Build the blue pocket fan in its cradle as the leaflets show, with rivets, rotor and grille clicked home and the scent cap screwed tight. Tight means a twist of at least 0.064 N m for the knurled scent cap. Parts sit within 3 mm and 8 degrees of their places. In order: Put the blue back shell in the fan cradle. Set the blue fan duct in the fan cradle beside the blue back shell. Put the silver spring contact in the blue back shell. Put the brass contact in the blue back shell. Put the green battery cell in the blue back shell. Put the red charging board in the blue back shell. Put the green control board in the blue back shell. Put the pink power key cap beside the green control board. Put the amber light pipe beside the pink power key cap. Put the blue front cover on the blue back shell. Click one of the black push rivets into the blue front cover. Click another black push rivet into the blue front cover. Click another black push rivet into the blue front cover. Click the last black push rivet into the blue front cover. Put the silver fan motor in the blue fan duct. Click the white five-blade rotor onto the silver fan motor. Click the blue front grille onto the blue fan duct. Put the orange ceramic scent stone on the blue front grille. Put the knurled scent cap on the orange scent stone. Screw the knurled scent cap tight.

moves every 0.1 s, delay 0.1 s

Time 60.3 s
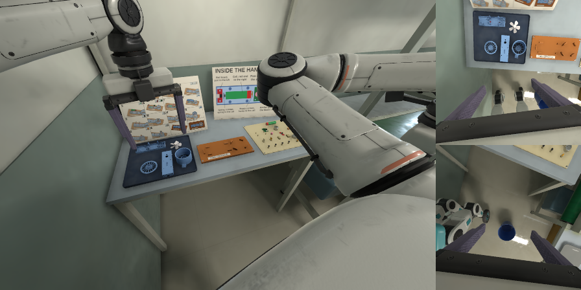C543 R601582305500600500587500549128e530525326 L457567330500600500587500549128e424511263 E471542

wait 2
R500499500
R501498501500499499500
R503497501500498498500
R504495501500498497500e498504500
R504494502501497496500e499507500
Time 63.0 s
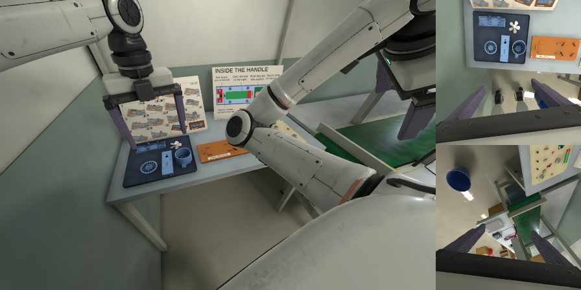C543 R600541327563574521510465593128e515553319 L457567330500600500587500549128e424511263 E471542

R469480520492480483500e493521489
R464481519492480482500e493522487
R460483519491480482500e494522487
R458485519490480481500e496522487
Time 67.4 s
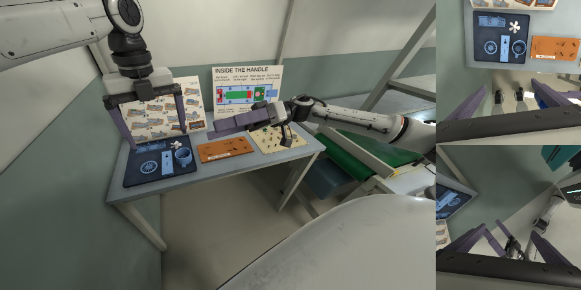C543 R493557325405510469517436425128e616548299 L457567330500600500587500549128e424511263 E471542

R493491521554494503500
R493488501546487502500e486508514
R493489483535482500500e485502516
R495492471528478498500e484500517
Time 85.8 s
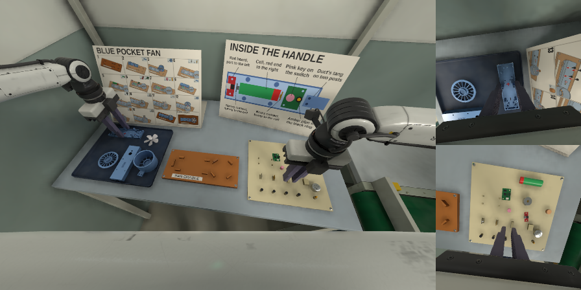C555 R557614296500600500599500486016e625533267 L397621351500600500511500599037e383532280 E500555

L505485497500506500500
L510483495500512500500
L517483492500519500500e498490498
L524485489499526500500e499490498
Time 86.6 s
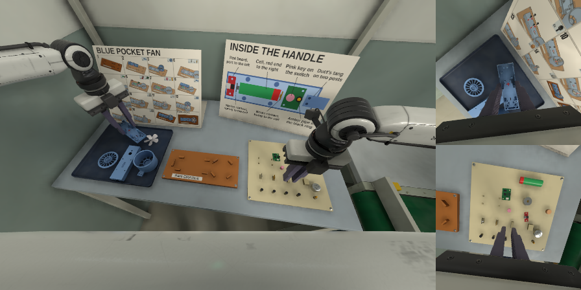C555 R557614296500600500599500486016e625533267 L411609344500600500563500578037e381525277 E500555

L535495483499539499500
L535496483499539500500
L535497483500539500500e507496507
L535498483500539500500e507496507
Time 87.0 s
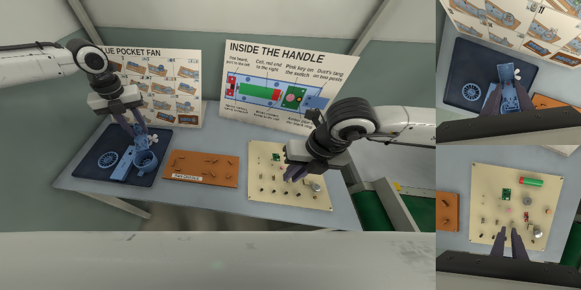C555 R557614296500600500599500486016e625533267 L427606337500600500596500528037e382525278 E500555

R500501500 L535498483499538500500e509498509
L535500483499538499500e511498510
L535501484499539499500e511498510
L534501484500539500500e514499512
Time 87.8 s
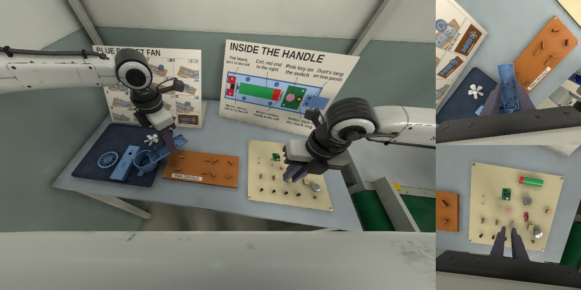C555 R557614296500600500599500486016e625533267 L458606322500600500561500420037e393523288 E500555

L532507485500536500500
L528509486500532499500
L524510488500527499500
L518510492500520500500e515502508
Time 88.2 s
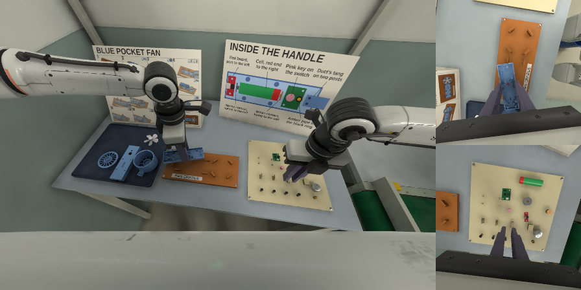C555 R557614296500600500599500486016e625533267 L472609315500600500510500400037e402525294 E500555

L512510495500513500500
L506508497500507499500
R500500500 L502506498
L501503500500501500500
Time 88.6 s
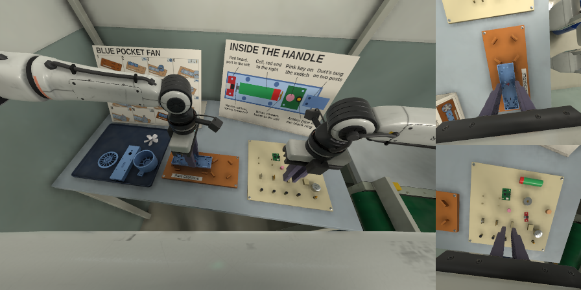C555 R557614296500600500599500487016e625533267 L477614312500600500487500401037e406527296 E500555

hold
hold
hold
hold
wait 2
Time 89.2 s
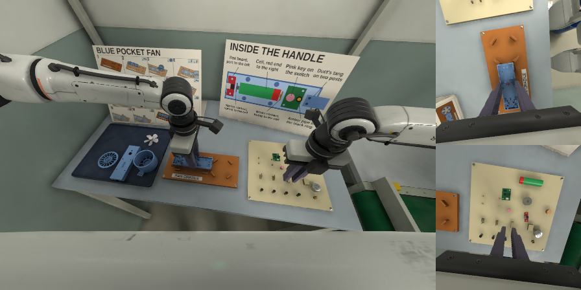C555 R557614296500600500599500486016e625533267 L478614312500600500486500401037e407527297 E500555

hold
L499502497
L498505495
L498507496
L499508499
L500508500
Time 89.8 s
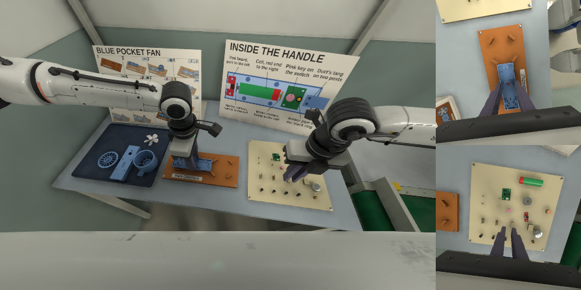C555 R557614296500600500599500486016e625533267 L477616311500600500486500401037e406528296 E500555

L500507500
L500504500
hold
hold
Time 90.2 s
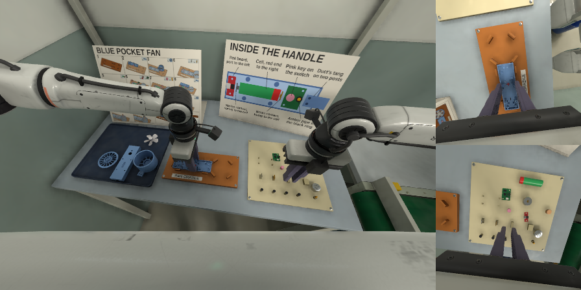C555 R557614296500600500599500486016e625533267 L477619311500600500487500401037e407530297 E500555

L500501500500500500540
L500501500500500500540
L500501500500500500540
L500501500500500500540
L500501500500500500540
L500500500500500500523
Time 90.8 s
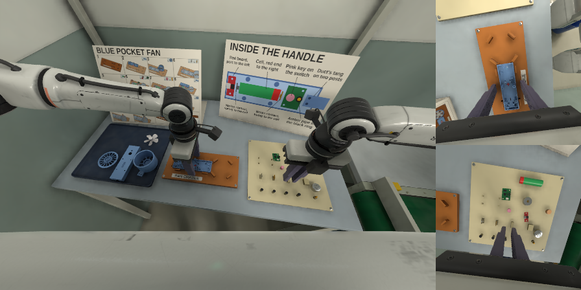C555 R557614296500600500599500486016e625533267 L477619311500600500487500401076e407530297 E500555

hold
hold
hold
hold
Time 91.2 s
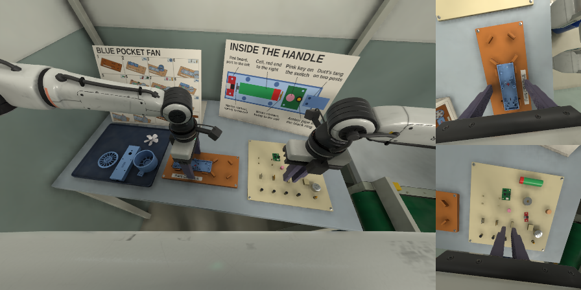C555 R557614296500600500599500487016e625533267 L477619311500600500486500401090e407530297 E500555

L500497500
L500492500
L496487501500496500500
L490485501500490500500
L481485501500483500500
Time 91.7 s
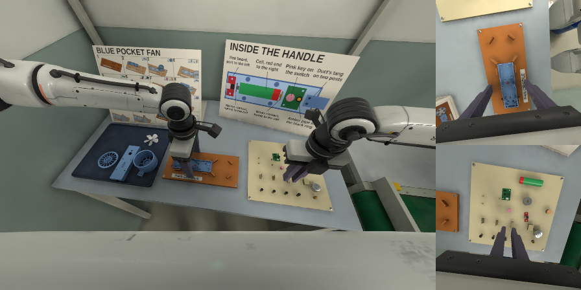C555 R557614296500600500599500486016e625533267 L476616311500600500489500401090e406528296 E500555

L473486501500476500500e477490486
L466488502500470500500e473490482
L461491503499465500500
L457494503499462500500
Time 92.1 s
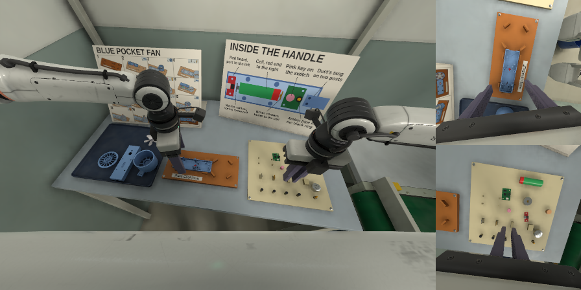C555 R557614296500600500599500487016e625533267 L465610312500600501524500403090e395524290 E500555

L456496502499461501500
L458497502500462501500
L461499503500465501500e477499475
L466500502500470501500
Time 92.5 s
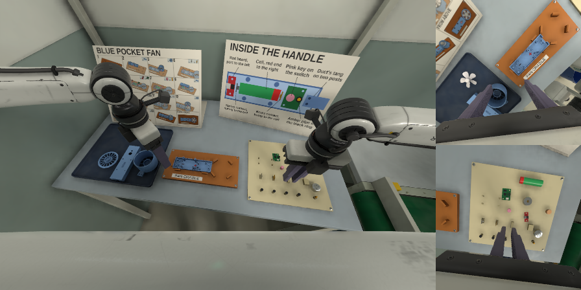C555 R557614296500600500599500486016e625533267 L446608313500600500574500433090e381525278 E500555

L474501502500476500500
L481503501500483500500
L488505501500489501500
L493504501500494501500
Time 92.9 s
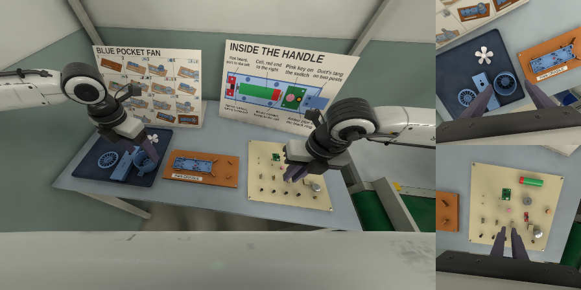C555 R557614296500600500599500486016e625533267 L434608314501600500594499465090e375526269 E500555

hold
hold
hold
hold
hold
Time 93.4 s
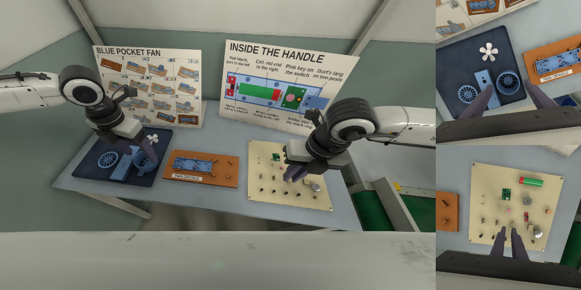C555 R557614296500600500599500486016e625533267 L432609314500600500596500470090e374526269 E500555

L500504500500499500500
L500509500500498500500
L500514500
L500517500500499500500
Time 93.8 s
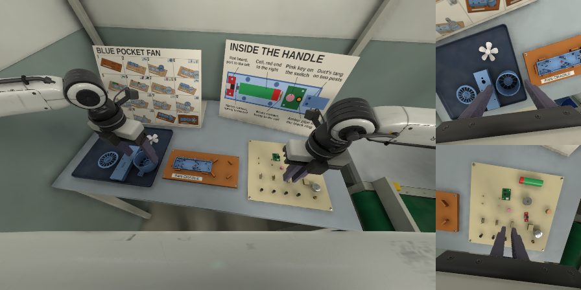C555 R557614296500600500599500487016e625533267 L432612314500600500596500472090e374527269 E500555

L499515500
L499510500
L500505500
hold
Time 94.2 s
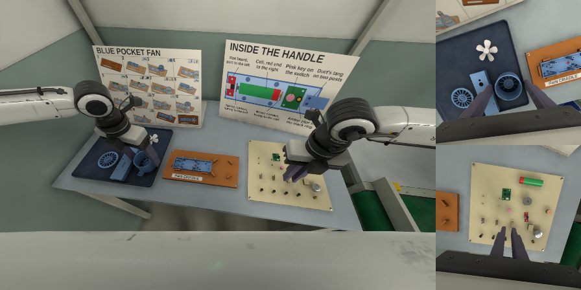C555 R557614296500600500599500487016e625533267 L432617314500600500596500473090e375529270 E500555

hold
hold
L500500500500500500477
hold
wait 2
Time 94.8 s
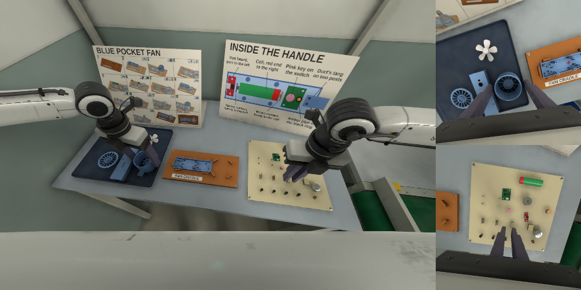C555 R557614296500600500599500486016e625533267 L432618314500600500596500473084e375529270 E500555

hold
L500500500500500500493
L500498500
L500495500
L502492500500501500500
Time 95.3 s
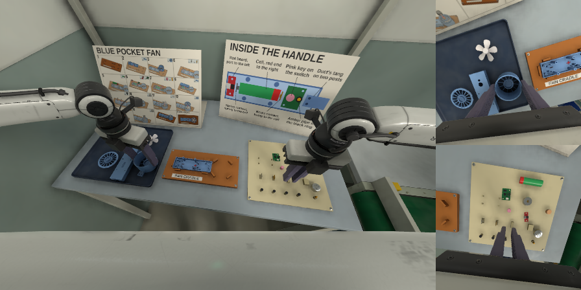C555 R557614296500600500599500486016e625533267 L432617314500600500596500473071e375529270 E500555

L505488500500503500500
L511485499500507500500e504492505
L520484498500511500500e509489511
L530486497499517500500
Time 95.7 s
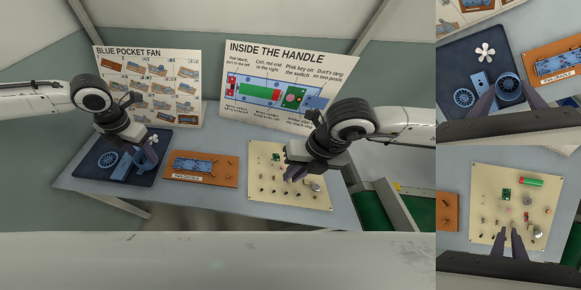C555 R557614296500600500599500486016e625533267 L435613314500600500595500467071e376527271 E500555

L540488497499523500500
L549490496500528499500
L556492495500533499500e538492533
L560494494500535500500
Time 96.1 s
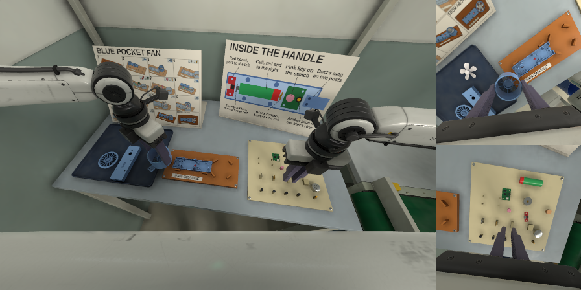C555 R557614296500600500599499486016e625533267 L452607312500600500578500438071e385524281 E500555

L562495494500536500500
L561498494500535499500
L557500495500533498500e547500521
L550502496500529498500
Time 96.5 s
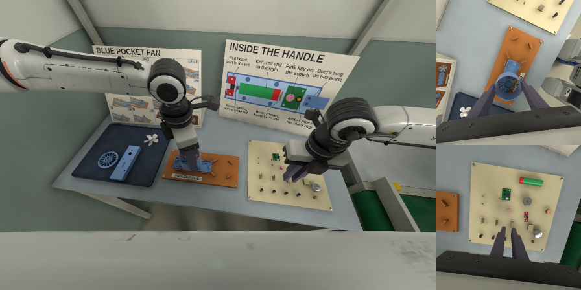C555 R557614296501600500599499486016e625533267 L479605309499600499534500406071e407522296 E500555

L542503496500525499500
L533504497501520499500
L524505499501514499500
L515505499500509499500
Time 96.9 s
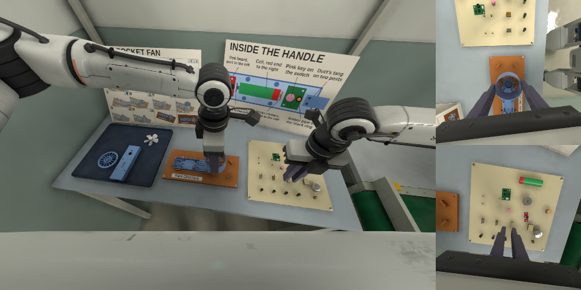C555 R557614296500600500599499487016e625533267 L498606308500600499496499400071e425524302 E500555

L508505499500504500500
L504503500500502500500
hold
hold
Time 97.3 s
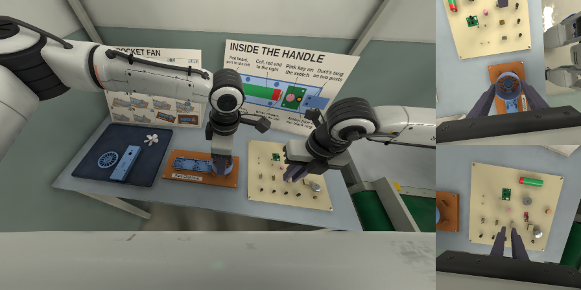C555 R557614296500600500599500487016e625533267 L503608307500600499486499401071e429526303 E500555

hold
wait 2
L499505500
L499511500501501500500
L500514500
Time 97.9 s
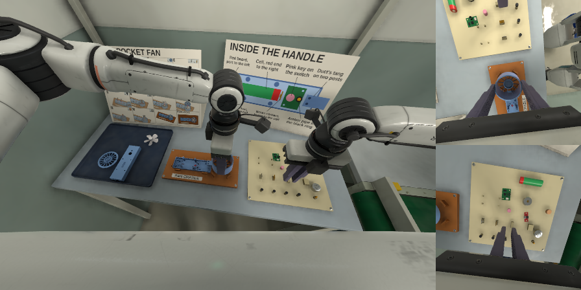C555 R557614296500600500599500486016e625533267 L502609308500600499486499401071e429526303 E500555

L500514500
L500511500
L500508500
L500505500
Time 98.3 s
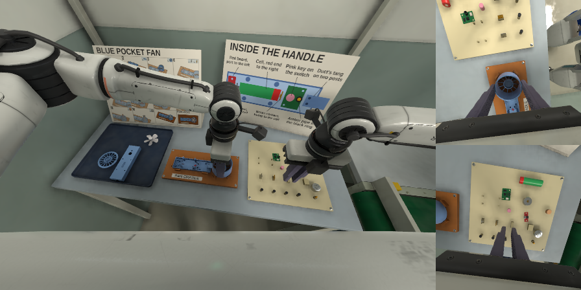C555 R557614296500600500599500486016e625533267 L502614308500600500485500401071e429529303 E500555

hold
hold
R497498501 L500501500500500500513
R492496502 L500500500
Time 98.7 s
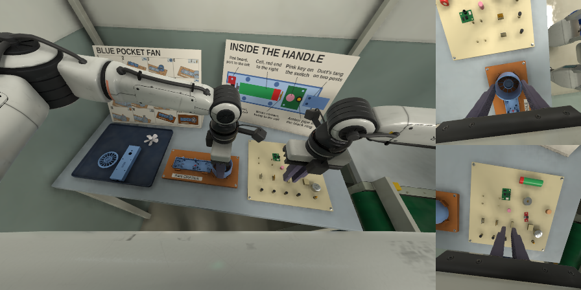C555 R557614296500600500599500486016e625533267 L502616308500600500485500401071e430530303 E500555

R483495505 L500496500
R474496508 L499489500e497490499
R467498509 L493481501500497500500
R465500509 L485476501499493500500
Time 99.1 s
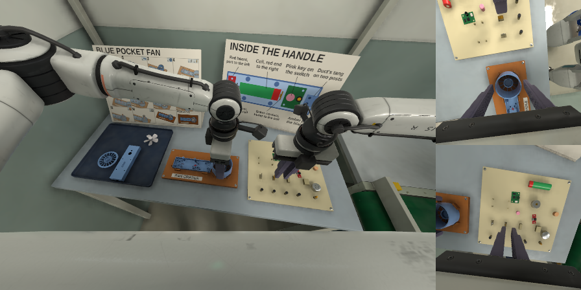C555 R548612298501600500599499486016e620532274 L502612308500600500486500401084e429528303 E500555

R471503507 L472477502499487500500
R481505505 L459482502500482500500
R490504503 L449488502500477500500e452491484
R495502502 L442493503500474500500e448492478
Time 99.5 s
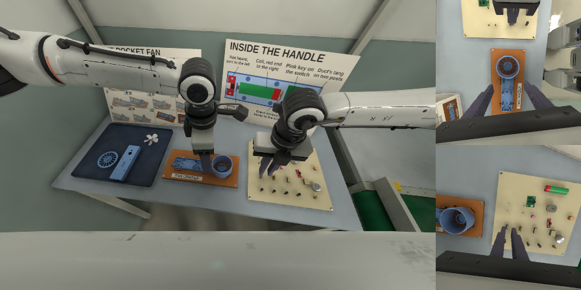C556 R538613301501600499599499487016e610533285 L487603308501600500509500400084e417522300 E500555

L439498504499472501500e446497473
L438502504499472501500e449503469
R500500500 L438504503499472501500e452504465
L439506503500472501500e457506463
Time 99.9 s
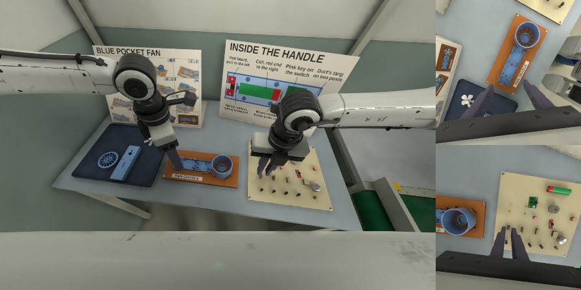C556 R537614301500600500599500486016e609534286 L460603310501600500549500413084e393521287 E500555

L439508504500472501500e463507462
L439510503499473501500e466509460
L439511504500473501500e471510460
L441512503500473501500e478509464
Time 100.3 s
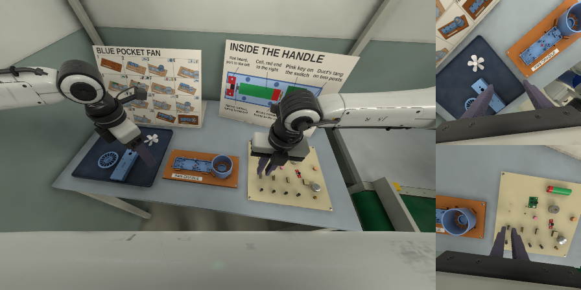C555 R537614301500600500599500486016e609534286 L433606311501600500581499441084e375525270 E500555

L446512503500475501500
L453511503500479501500
L462511502500483501500
L470510502500487501500
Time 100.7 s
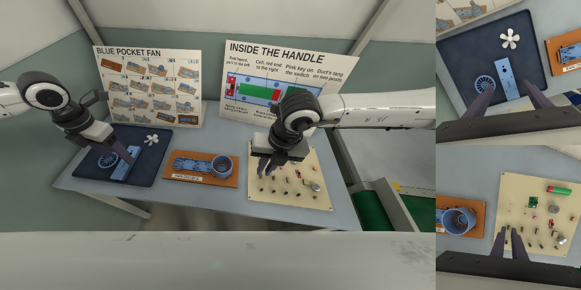C555 R537614301500600500599500486016e609534286 L411612313501600500597499474084e367529255 E500555

L481508501500491501500
L490506501500495500500
L495503501
hold
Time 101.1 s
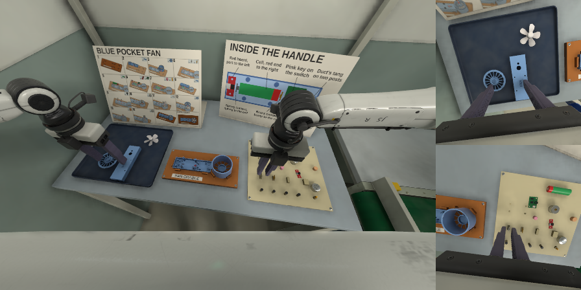C555 R537614301500600500599500486016e609534286 L403615313500600500599500486084e365531250 E500555

hold
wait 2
R500503499
R500507499
R501511499
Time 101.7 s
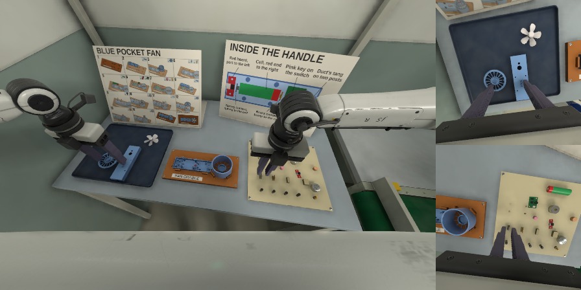C555 R537615301500600500599500486016e609534286 L403615313500600500599500485084e365531250 E500555

R501513499
R500511500
R500507500
R500504500
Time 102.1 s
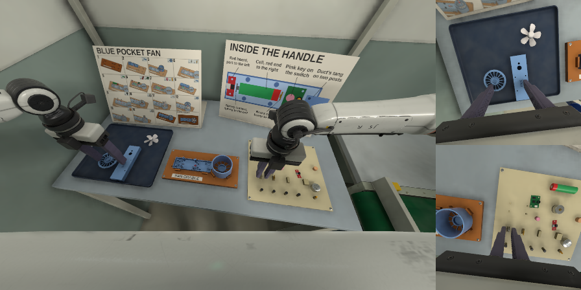C555 R537620301500600500599500486016e609537286 L403615313500600500599500485084e365531250 E500555

hold
hold
hold
R500499500500499500484
hold
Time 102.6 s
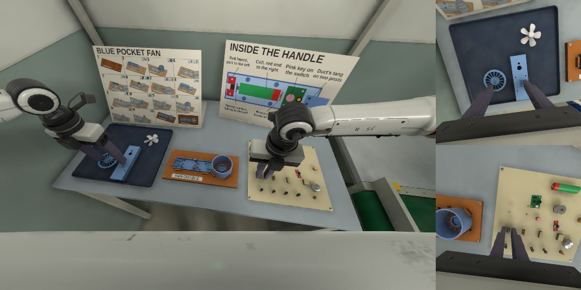C555 R537621301500600500599500487016e609537286 L403615313500600500599500485084e365531250 E500555

hold
hold
R500500500
R500496500
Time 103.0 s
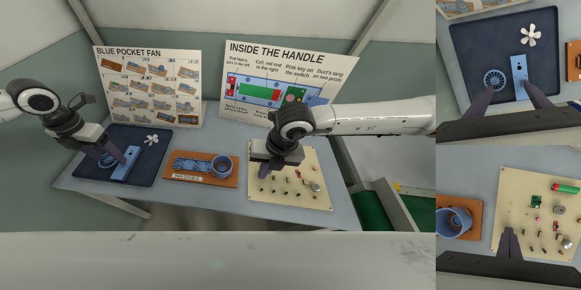C555 R537620301500600500599500487000e609537286 L403615313500600500599500485084e365531250 E500555

R497489500
R492482501
R482480503e487488512
R469479505e474486519
